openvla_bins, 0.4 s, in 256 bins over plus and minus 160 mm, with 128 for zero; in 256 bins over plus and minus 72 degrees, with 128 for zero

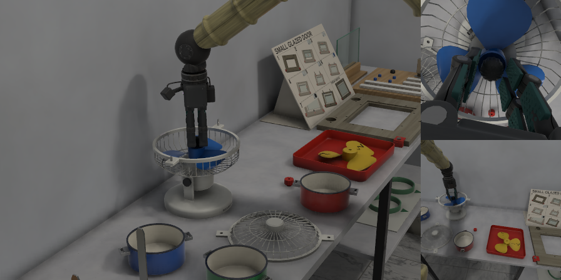R -34 -10 1682, 3 92 38, -6 -38 92, 38. Camera 822, -2 -92 -38

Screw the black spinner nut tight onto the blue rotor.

127 124 126 126 67 102 86
